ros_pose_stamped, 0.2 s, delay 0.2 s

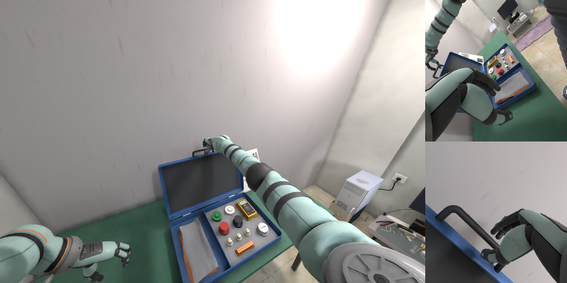R 762 -376 1190, 47 -3 -88, 88 -4 47, 31, tips 13 18 104, 18 61 106, 4 61 105. L 364 95 1148, 0 0 -100, -17 99 0, 40, tips 12 -13 104, 18 -66 105, 3 -66 105. Base. Head -29 26. Camera 76 -44 1611, 79 -43 -44, -48 -88 0
right_pose: {position: {x: 0.7620, y: -0.3763, z: 1.1902}, orientation: {x: 0.704, y: 0.668, z: 0.165, w: 0.177}}
right_gripper: {position: 0.0309}
right_thumb: {thumb_x: 0.0129, thumb_y: 0.0178, thumb_z: 0.1042}
right_index: {index_x: 0.0176, index_y: 0.0614, index_z: 0.1058}
right_middle: {middle_x: 0.0035, middle_y: 0.0612, middle_z: 0.1050}
left_pose: {position: {x: 0.3643, y: 0.0946, z: 1.1483}, orientation: {x: 0.085, y: -0.996, z: 0.001, w: 0.000}}
left_gripper: {position: 0.0402}
left_thumb: {thumb_x: 0.0122, thumb_y: -0.0129, thumb_z: 0.1043}
left_index: {index_x: 0.0183, index_y: -0.0658, index_z: 0.1050}
left_middle: {middle_x: 0.0032, middle_y: -0.0656, middle_z: 0.1052}
base: {forward: 0.0000, left: 0.0000, turn_left: 0.000}
head: {pan: -0.501, tilt: 0.451}

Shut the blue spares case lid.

right_pose: {position: {x: 0.7647, y: -0.3757, z: 1.1860}, orientation: {x: 0.704, y: 0.668, z: 0.165, w: 0.177}}
right_thumb: {thumb_x: 0.0131, thumb_y: 0.0179, thumb_z: 0.1042}
right_index: {index_x: 0.0175, index_y: 0.0613, index_z: 0.1058}
right_middle: {middle_x: 0.0035, middle_y: 0.0616, middle_z: 0.1050}
left_pose: {position: {x: 0.3643, y: 0.0946, z: 1.1484}, orientation: {x: 0.085, y: -0.996, z: 0.000, w: 0.000}}
left_gripper: {position: 0.0404}
left_thumb: {thumb_x: 0.0124, thumb_y: -0.0128, thumb_z: 0.1043}
left_index: {index_x: 0.0182, index_y: -0.0659, index_z: 0.1050}
left_middle: {middle_x: 0.0032, middle_y: -0.0659, middle_z: 0.1057}
base: {forward: 0.0001, left: -0.0001, turn_left: 0.000}
